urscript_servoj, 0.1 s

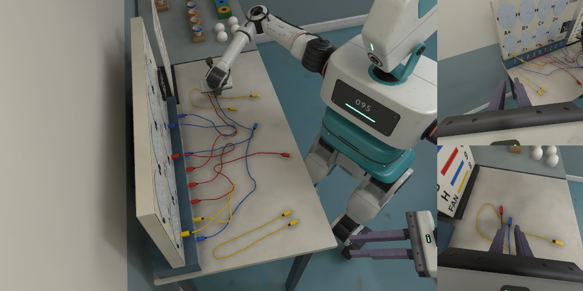R joints 104 99 -119 115 -121 104 138, 228 -606 69, -30 -48 -82, -85 52 1, 24. L joints 142 90 -127 125 -64 44 -21, 464 227 307, 56 -66 -50, -76 -64 0, 24. Torso joints 344. Base. Camera 829 247 1087, -33 -49 -81, -76 65 -8
servoj([1.8095, 1.7325, -2.0739, 2.0118, -2.1146, 1.8116, 2.4166]) # right
rq_move(208) # right
servoj([2.4710, 1.5714, -2.2212, 2.1737, -1.1127, 0.7706, -0.3609]) # left
rq_move(207) # left
set_torso([0.344])
set_base([0.000, 0.000, 0.0000])

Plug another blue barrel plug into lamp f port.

servoj([1.7978, 1.7399, -2.0815, 2.0108, -2.1279, 1.7960, 2.4233]) # right
servoj([2.4705, 1.5706, -2.2215, 2.1727, -1.1116, 0.7701, -0.3618]) # left
set_base([0.000, 0.000, -0.0001])
